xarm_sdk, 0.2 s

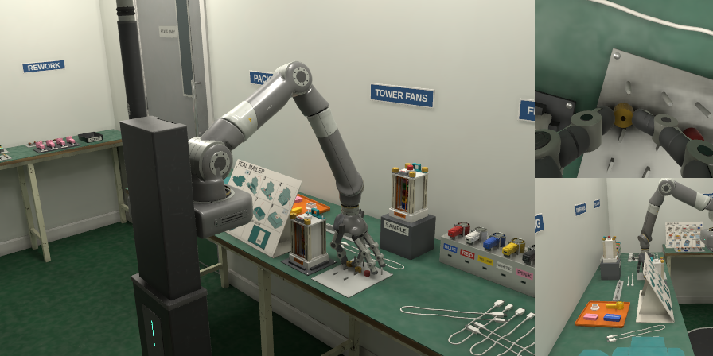R 542 -105 30, 0 0 -100, 25 -97 0, 16, tips 0 -21 176, 30 107 170, 0 18 178, -30 107 170. Base. Camera -709 -1259 881, 59 75 -31, 78 -63 -4
arm.set_servo_cartesian([542.0, -105.2, 30.2, -180.0, 0.0, 14.7])
arm.set_gripper_position(89)
arm.move_thumb(0.0, -21.4, 176.0)
arm.move_index(30.3, 107.1, 169.7)
arm.move_middle(0.0, 17.9, 178.0)
arm.move_ring(-30.3, 106.8, 170.0)
base.move(0.0, 0.0, 0.0)

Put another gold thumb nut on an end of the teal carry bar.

arm.set_servo_cartesian([542.3, -105.2, 52.7, -180.0, -0.1, 16.7])
arm.set_gripper_position(6)
arm.move_thumb(0.0, -12.0, 173.0)
arm.move_index(30.3, 99.1, 174.8)
arm.move_middle(0.0, 5.2, 173.1)
arm.move_ring(-30.3, 98.8, 175.0)
base.move(-0.2, 0.0, 0.0)
